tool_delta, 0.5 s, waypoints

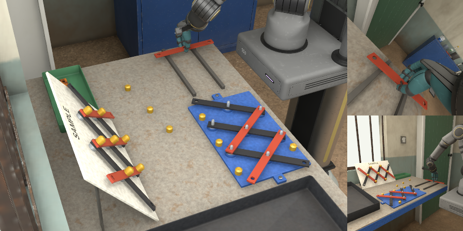R 46 805 1233, 0 100 0, -38 0 92, 13, tips 12 26 104, 20 51 105, 6 52 105. Base. Camera 830, 1 66 75, 100 -2 0

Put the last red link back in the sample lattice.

R500426466500500479487t503521492i499490497m499489496 B500500500
